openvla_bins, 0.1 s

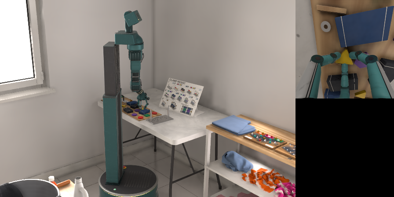R -54 94 3676, 0 95 32, -98 6 -19, 27, tips 0 -21 152, 19 11 152, -20 11 152. Base. Camera 1288, 0 -95 -32

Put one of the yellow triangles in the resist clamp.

128 128 128 128 128 128 22 128 128 128 128 128 128 128 128 128 128 128 128
